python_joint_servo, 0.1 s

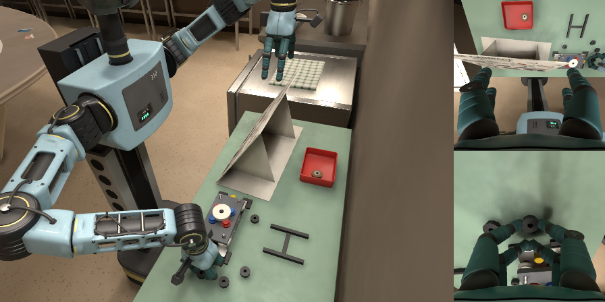R joints 97 74 -113 111 90 -70 -136, 429 -318 18, 2 10 -99, -99 15 0, 19, tips 18 -16 131, 19 19 131, -19 5 127, -19 -6 127. L joints 126 14 -91 57 -63 115 -41, 491 87 402, 0 0 -100, 0 -100 0, 112, tips 19 66 131, 19 -66 131, -19 -66 131, -19 66 131. Torso joints 655. Base. Camera 640 -609 729, -30 68 -67, 93 37 -5
right.servo_j([1.688, 1.292, -1.966, 1.932, 1.573, -1.217, -2.373])
right.gripper.move(0.019)
right.move_thumb(0.018, -0.016, 0.131)
right.move_index(0.019, 0.019, 0.131)
right.move_middle(-0.019, 0.005, 0.127)
right.move_ring(-0.019, -0.006, 0.127)
left.servo_j([2.204, 0.242, -1.589, 0.989, -1.102, 2.006, -0.724])
left.gripper.move(0.112)
left.move_thumb(0.019, 0.066, 0.131)
left.move_index(0.019, -0.066, 0.131)
left.move_middle(-0.019, -0.066, 0.131)
left.move_ring(-0.019, 0.066, 0.131)
torso.move(0.655)
base.move(0.000, 0.000, 0.000)

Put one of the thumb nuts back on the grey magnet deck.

right.servo_j([1.707, 1.299, -1.966, 1.941, 1.582, -1.234, -2.374])
right.gripper.move(0.004)
right.move_thumb(0.018, -0.003, 0.126)
right.move_index(0.019, -0.003, 0.123)
right.move_middle(-0.019, -0.003, 0.123)
right.move_ring(-0.019, 0.002, 0.123)
left.servo_j([2.202, 0.245, -1.589, 0.996, -1.102, 2.003, -0.722])
torso.move(0.656)
